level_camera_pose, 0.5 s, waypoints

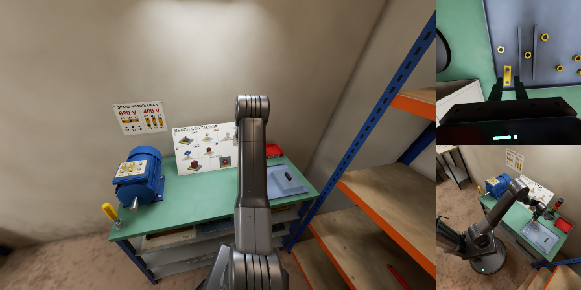R 180 699 691, 0 100 0, 21 0 -98, 24. Base. Camera 739, 0 59 81, 100 0 0
R545675423500600500521500402024 B500500500

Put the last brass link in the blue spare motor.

R546677423500600500510500401024
